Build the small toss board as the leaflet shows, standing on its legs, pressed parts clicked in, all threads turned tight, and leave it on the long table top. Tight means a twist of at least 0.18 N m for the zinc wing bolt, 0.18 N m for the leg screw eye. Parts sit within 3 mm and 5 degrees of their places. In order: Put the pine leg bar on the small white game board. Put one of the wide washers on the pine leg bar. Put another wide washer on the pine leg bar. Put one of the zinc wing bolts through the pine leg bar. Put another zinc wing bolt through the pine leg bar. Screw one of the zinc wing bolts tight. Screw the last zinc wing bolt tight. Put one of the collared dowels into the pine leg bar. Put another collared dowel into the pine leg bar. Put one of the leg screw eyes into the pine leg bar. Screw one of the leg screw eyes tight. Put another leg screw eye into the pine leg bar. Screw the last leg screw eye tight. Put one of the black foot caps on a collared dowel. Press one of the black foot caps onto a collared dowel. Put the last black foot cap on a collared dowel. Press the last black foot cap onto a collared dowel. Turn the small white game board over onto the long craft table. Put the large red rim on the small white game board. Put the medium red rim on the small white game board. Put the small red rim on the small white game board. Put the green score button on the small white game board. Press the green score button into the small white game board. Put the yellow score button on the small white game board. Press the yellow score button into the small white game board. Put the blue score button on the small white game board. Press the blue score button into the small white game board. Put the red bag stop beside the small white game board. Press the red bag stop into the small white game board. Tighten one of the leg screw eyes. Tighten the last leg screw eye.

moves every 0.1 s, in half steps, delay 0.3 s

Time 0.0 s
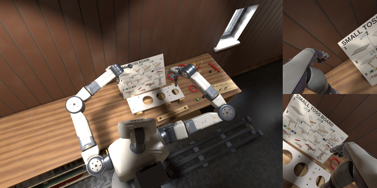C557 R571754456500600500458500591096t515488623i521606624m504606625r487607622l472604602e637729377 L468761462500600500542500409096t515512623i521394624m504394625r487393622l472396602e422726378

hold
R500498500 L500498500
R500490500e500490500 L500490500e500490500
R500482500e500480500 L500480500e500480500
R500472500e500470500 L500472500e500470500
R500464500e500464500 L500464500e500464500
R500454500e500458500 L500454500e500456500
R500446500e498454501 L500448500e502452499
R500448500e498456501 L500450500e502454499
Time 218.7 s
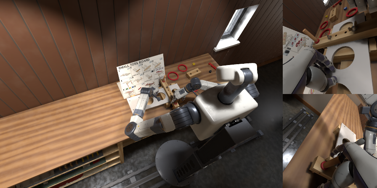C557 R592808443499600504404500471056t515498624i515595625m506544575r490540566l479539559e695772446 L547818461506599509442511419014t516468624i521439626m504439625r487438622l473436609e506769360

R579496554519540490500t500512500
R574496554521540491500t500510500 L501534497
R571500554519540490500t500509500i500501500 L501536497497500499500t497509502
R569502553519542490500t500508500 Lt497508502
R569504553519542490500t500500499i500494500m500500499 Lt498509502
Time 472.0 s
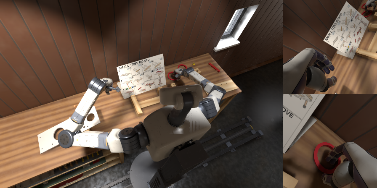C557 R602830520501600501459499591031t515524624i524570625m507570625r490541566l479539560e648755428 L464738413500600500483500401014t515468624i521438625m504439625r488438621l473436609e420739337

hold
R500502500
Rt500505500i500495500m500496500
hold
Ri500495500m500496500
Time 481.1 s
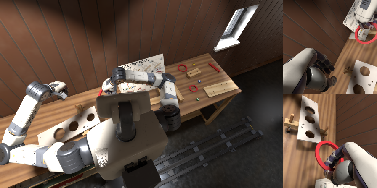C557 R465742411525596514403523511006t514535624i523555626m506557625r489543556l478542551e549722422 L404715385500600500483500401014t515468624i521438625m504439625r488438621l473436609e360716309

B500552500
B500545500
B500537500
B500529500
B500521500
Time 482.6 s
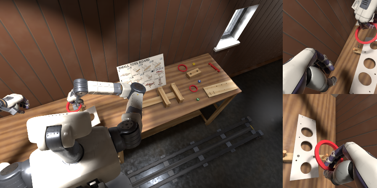C557 R422742391525596514403523511006t514534624i524554625m506557625r489543556l478542551e506722402 L361715365499600500484500401014t515468624i521438625m504439625r488438621l473436609e317716288

R441586472 L479608497504496492500
R430600467 L473624496504496492500
R429602468 L472626494504498492500
R431600469 L475626495505498489500
R431600469 L477628498505496489500
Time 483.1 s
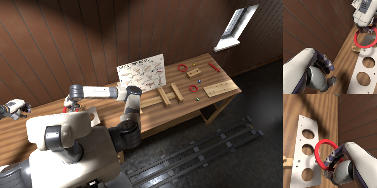C557 R414754387525596513403523511006t514534624i525554625m506557625r489543556l478542551e500729400 L358730365504600501485502401014t515468624i521438625m504439625r488438621l473436609e318722275

R431600469 L477626498504496492500
R431602469 L476626497504498492500
R431602469 L475626495506498491500
R431602469 L475628495505496489500
R435598471e443524454 L476628497505496489500
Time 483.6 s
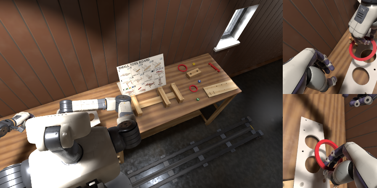C557 R396780379525596513404524511006t515534624i525554625m506557625r489543556l478542551e486740391 L352763364512599505487506401014t515468624i521438625m504439625r488438621l473436609e323727258

R442592474e447520456 L477626498504496492500
R463578484e464518464 L478628495504496492500
R484562494e485516474 L478624495504496492500
R498542501 L482612498504498492500
R504526502 L487596499504498495500
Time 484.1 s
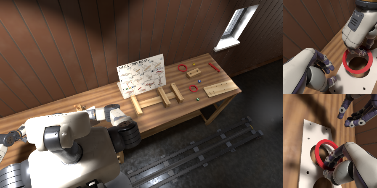C557 R379805372525596514404524511006t515534624i525554625m506557625r489543556l478542551e471748379 L346796363521597509491511401014t515468624i521438625m504439625r488438621l473436609e331737255

L496570501
L502548503502500499500
L506532506
R500500500t504516495i497490496m499492496 L505524504
L507518503
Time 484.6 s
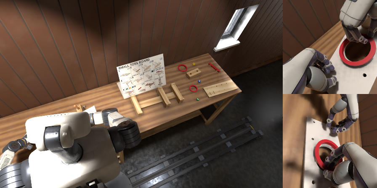C557 R377815371525596514403523511006t515534624i525554625m506557625r489543556l478542551e469750375 L342823363526596513494515401014t515468624i521438625m504439625r488438621l473436609e339748259

L506514501
L503510501
R500500500 L503510501
hold
L503510501
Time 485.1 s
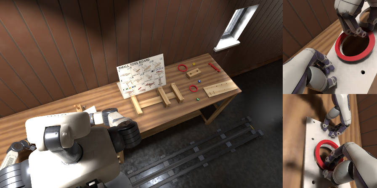C557 R377815371525596514403523511006t516534624i524554625m506556625r489543556l478542551e469750375 L344828364527595513493515401014t515468624i521438625m504439625r488438621l473436609e342752262

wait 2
Lm500499500
hold
R501502504t502517494i497490496
Lt499499500m500501500
Lt500492498i500503499m500502499
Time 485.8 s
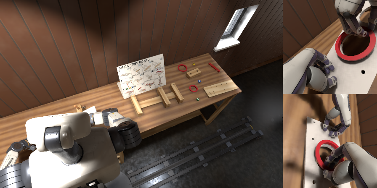C557 R377815371525596514403523511006t516534624i524554625m506556625r489543556l478542551e469750375 L343828364527596513493515401014t516468624i521438625m504439625r488438621l473436609e342752262

Lt501486495i500506498m500504498
Lt501483495i500507498m500504499
Lt499505502i500497502m500498501
Lm500496502
R503500501 Lt499511503i500493503m500494502
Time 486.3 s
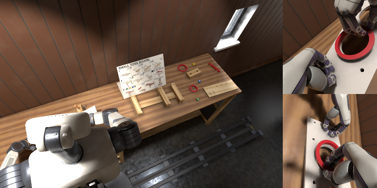C557 R378815371525596514403523511006t515534624i524554625m506556625r489543556l478542551e470750375 L344829364527596513493515401002t516459621i521443623m504442624r488438621l473436609e342752262

R508500504 Lt499508502i500493502
R512502507 Lt499507502i500493502m500497501
R509506506 Lt500507502i500493502
R505508504 Lt499507501i500493501
R504508502 L503510498t499507501
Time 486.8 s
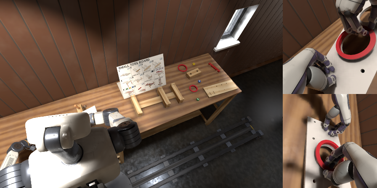C557 R379815372525596514403523511006t515534624i524554625m506556625r489543556l478542551e470750375 L343829364527595513493516401010t515464624i521441625m504438625r488438621l473436609e343752262

R502506503 Lm499500500
R502504503 Lt500506501i501495501
R501504504 Li501496501
R497504502 Lt500506501i501497501m500501500
R496504501
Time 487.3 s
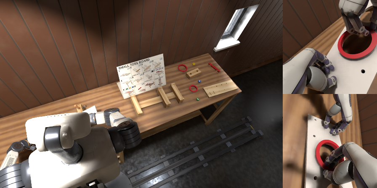C557 R380817372524596514403523511006t515534624i524554625m506556624r489543556l478542551e472751376 L343828364527595514493516401015t515467624i521437625m504437626r488438621l473436609e343752262

R499504498 Lt499505501i500498501m501501500
hold
R503502498 Li500498501
R503502501
Lt499504501i500498500
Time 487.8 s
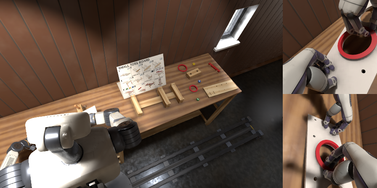C557 R380817372525596514403523511006t515534624i524554625m506556624r489543556l478542551e472751375 L343828364527595514494516401016t515469624i521437626m504438626r488438621l473436609e343752262

R499502503t501508497i499495498m500497498 Lt499503501
Rt499500500i500499500m500499500 Li500499500
Rt500498500i500502500m500502500 L503510498498500501500
Rt500496500i500504500m500504500 Lt499503501
R499502503t500489500i500514500m500511500r500499502l500499501 Li500501500
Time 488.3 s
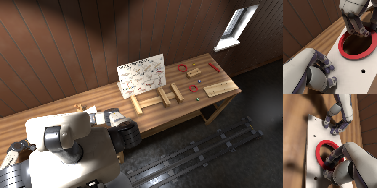C557 R380817372525596514403523511007t515534624i524555626m506557625r489543556l478542551e472751375 L343828364527595513494516401016t515469624i521437626m504438626r488438621l473436609e343752262

Rt500475500i499527499m500523500r500498504l501497503
Rt500459498i499533499m500530500r500499503l501498505
Rt501458496i500525499m500525500r500499506
Rt501468494i500512500l500500502 Lt498502501i499501500
Rt501496499r500499505l500501503
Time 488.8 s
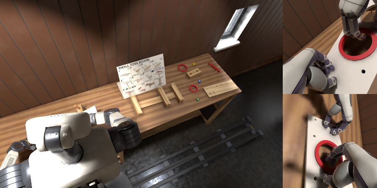C557 R380817372525596514403523511041t515519624i524576626m506575625r490541559l478539553e472751375 L343828364526596513494515401016t515469625i521437626m504438626r488438621l473436609e342752262

Rt501511503r500500502
Rt499515504r500500502l501500502 Li500501500
Li501500500
Rt499505501l500500501 Lt498502500
R498500501l500500501
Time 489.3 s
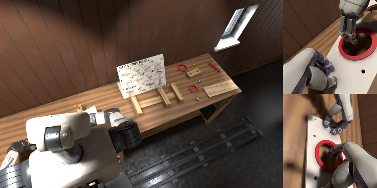C557 R380817372525596514403523511087t516492623i524594626m506594625r490540565l478540558e472751375 L343828364526596513494515401015t515468625i520438626m504438626r488438621l473436609e342752262

R497496499t500503500
R496492501
R493486500t500501500 Lt498502500
R492484498t500499500
R490486499
R487494502 Lt498501500
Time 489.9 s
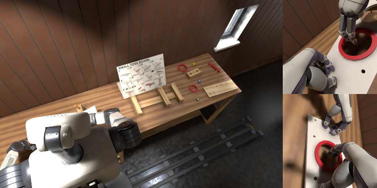C557 R380816372524596514403523511079t515500624i524594626m506594625r490540566l478540559e472751376 L343828364526596513494515401015t515468625i521439626m504438626r488438621l473436609e342752262

R484502501501502497500
R482506502e476490497 Li499500500
R479506502e475486502
R481508503499500498500e476484504
R482508502e475486502
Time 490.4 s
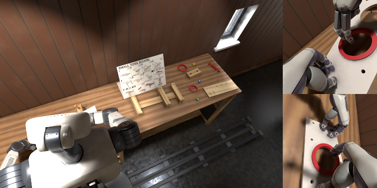C557 R377814372525596514404524512080t515499624i524594626m506594625r490540566l478540559e469750375 L343828364526596513494515401015t515469624i521439626m504438626r488438621l473436609e342752262

R482506502e477488498 Lt499500500
R481508500499500498500e478492493
R481508500 Li501500500
R481506503501500497500
R481506503
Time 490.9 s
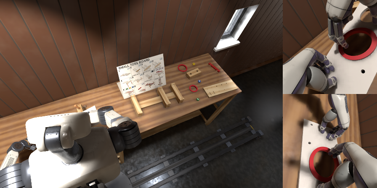C557 R372815372527595513404525512080t515499624i524594626m506594625r490540566l478540559e463746376 L344828364526596513494515401015t515468624i520439625m504438626r488438621l473436609e342752262

R485506503
R491504501
hold
Lt498499500
Li500500499
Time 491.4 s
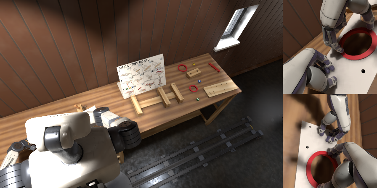C557 R368817372528595513404527512080t515499624i524594626m506594625r490540566l478540559e457745373 L343828364526596513494515401015t515468624i521439625m504438626r488438621l473436609e342752262

R498502501
hold
Li500500501
R499506503
R502512503
R502516503
R502518503
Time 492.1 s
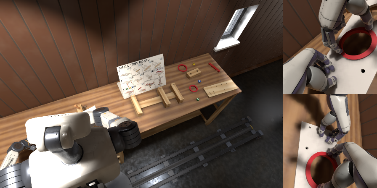C557 R368817372528595513404526512080t515499624i524594626m506594625r490540566l478540559e457745372 L343828364526596513494515401014t515467624i521439625m504438626r488438621l473436609e342752262

R499518503
R501522502
R504526502m501503501 Li500499500
R505528504t500504501
R507528503t501505501m502506502
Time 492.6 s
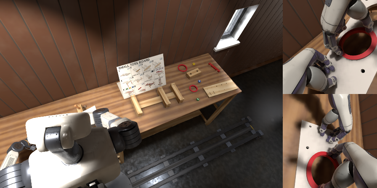C557 R367819373527595514404525512081t515497624i524594626m506592624r490540566l478540559e457746372 L344828364526596513494515401014t515467624i521439626m504438626r488438621l473436609e343752262

Rt501507501m502508502 Lt499501501
R509526503t502508501m502509502 Li499500500
Rt502510502i500501500m503511503
Rm503511503
Rt502511502m503512503 Lt500502500i501500500
Rt502512501m503513502 Li501500500
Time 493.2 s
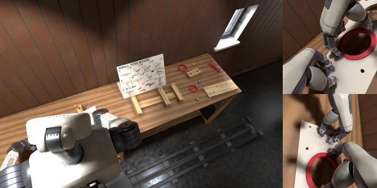C557 R367820373526595514404525512082t514494623i523594626m505589624r490540566l478540559e456746371 L344828364526596513494515401013t514467625i521438625m504438626r488438621l473436609e343752262

R507524503m503514502 Lt500503500
R507518503t502512501m503515502 Lt501503500
R504508502499500496500t502511501m503516501
R498492501501502497500
R507476507502506499500m501513499
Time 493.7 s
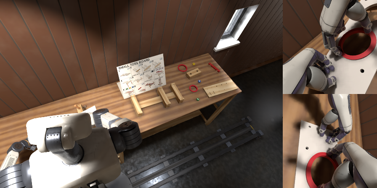C557 R367819373526595515404525512078t515499624i523594626m506590625r490540566l478540559e456746371 L344828364526596513493515401013t514467624i521439625m504438626r488438621l473436609e343752262

R523456516501512502500t500498500m498495499 Lt500502501
R555448528502522503500t499509499i500489499m498490499e559490552 L502508496
R583446541502532506500i500489500m498490500e584492562 L502506496
R600446549503538508500i500489500m499488500e601496555 L502506496
R604446551503538508500t499509500i500488500m500488500e605500543 L499506496i499500500
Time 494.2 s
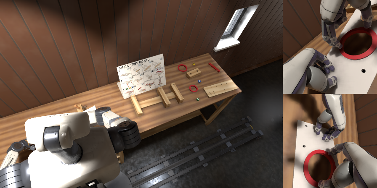C557 R371813374527595514405524519076t516507625i523594626m507602626r490540566l478540559e460746374 L343829364526596513494515401014t516468624i521439625m504439625r488438621l473436609e342752262

R605444550502540506500t500502500i500488500m500488500e604498534 L499504496t498502501
R605444550502540506500t500501500i500495500m500488500e601494526 L498504494498498501500
R604444549503540508500t500501500i500496500m500488500e600490520 L497502495t498503501
R604444549503540508500m500490500 Li501500500
R606444552502540506500t500503500 L499500498501500502500
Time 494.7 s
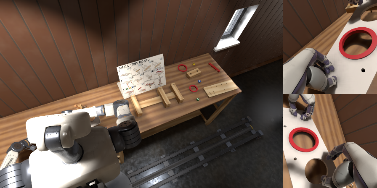C557 R396799386523597508415516550044t515519624i523574625m506584626r490540566l478540559e485745387 L343829364526596513494515401014t516467624i520439625m504438625r488438621l473436609e342752262

R606444552502540506500t500501500i500498500m500499500 Lt499502500
R607444549503540508500t501507499i500496499m500497499r500500498l501500499e594472505 L499498498
R606444548503540508500t500502500i500499500r501500500l501500500e592466501
R607442549503540508500i500501500m500499500e592462497 Lt501499499
R607444549502540506500t499498500r500500501e590460491 L500498500t501498499
